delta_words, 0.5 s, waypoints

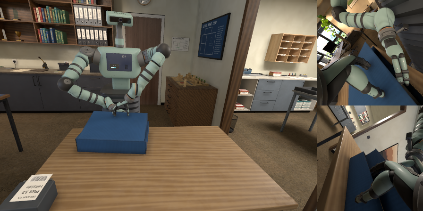R -223 495 974, 34 83 -45, 82 -49 -30, 69, tips 13 -2 105, 18 80 106, 4 78 106. L -223 413 913, 0 100 0, 100 0 4, 70, tips 13 2 104, 17 -81 105, 4 -80 105. Base. Camera 566, 2 35 94, 100 -5 0

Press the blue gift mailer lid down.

R up 11 away 5 tipaway 0 open 2t500500500i501496500m497508499 L down 5 away 1 tipaway 0 open 1t501500500i501500500m500501500
